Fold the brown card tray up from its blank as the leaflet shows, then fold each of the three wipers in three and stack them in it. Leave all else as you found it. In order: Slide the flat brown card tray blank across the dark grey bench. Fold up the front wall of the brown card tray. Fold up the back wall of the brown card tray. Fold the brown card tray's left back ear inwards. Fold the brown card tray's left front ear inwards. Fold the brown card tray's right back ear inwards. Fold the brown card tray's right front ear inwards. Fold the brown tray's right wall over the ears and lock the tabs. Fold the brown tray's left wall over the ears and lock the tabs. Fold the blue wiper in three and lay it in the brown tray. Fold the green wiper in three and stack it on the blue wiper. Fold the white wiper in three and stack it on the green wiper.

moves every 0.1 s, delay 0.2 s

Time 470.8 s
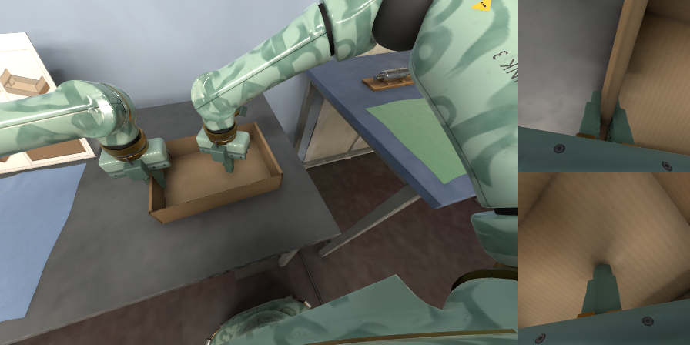C554 R482599324500600500598500478000e545511317 L438595308497600499594503533009e387533260 E483554

L498500500499500503504
L498502500
L498502500
L499503500
L499505500
L499506500
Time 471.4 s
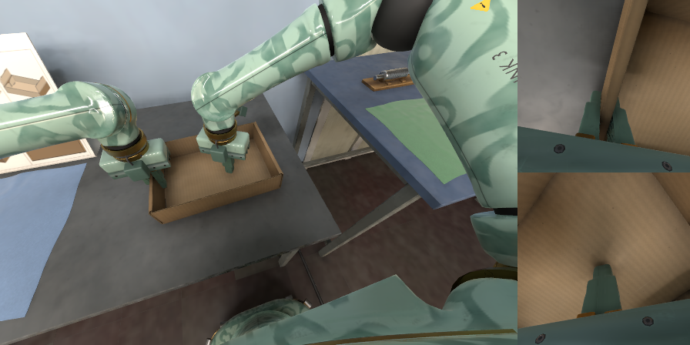C554 R482600324500600500598500478000e545512317 L438596309497600498594503533010e387533261 E483554

L498508500
L498509500
L498510500
L499511500
L499512500
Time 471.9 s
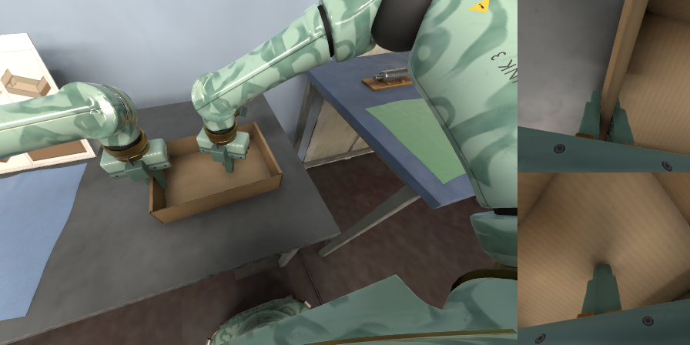C554 R482600325500600500598500478000e545512317 L438596309497600499594503533010e387533261 E483554

L499513500
hold
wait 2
L499511500498500502512
L499509500
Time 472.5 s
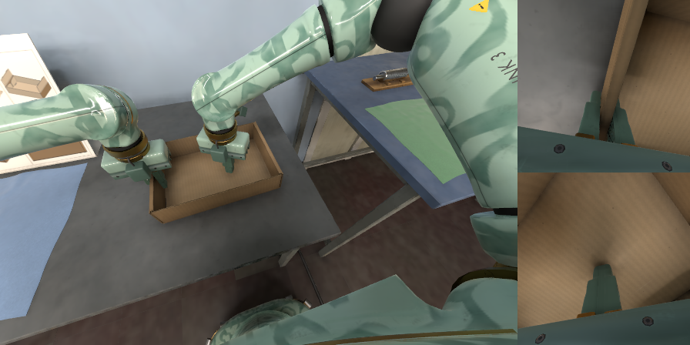C554 R482600325500600501598500478000e545512318 L438596309497600499594503533010e387534261 E483554

L499503500
L500495500
L500493500
L500493500
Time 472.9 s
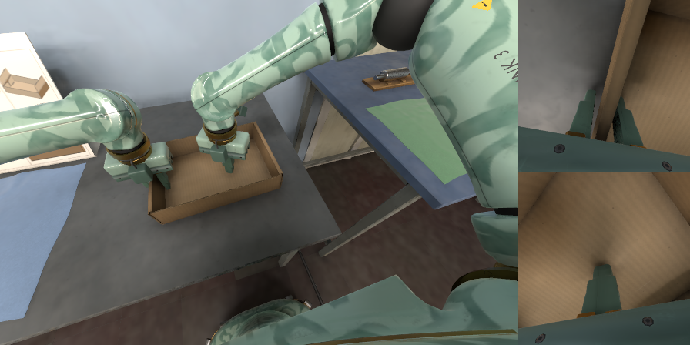C554 R482599324500600500598500478000e545511317 L437597308495600498594505533022e388533261 E483554

L500496500
L500499501
hold
hold
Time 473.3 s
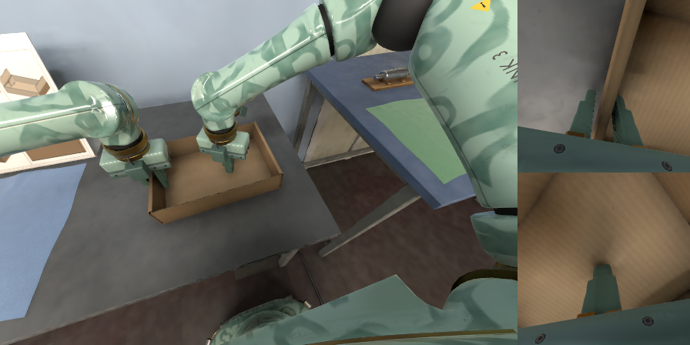C554 R482600324500600500598500478000e545511317 L437595308495600498594505533022e388532261 E483554

hold
L500493500500500499500
L500485501501500499503
L500483501501500499500
L500484501500500498500
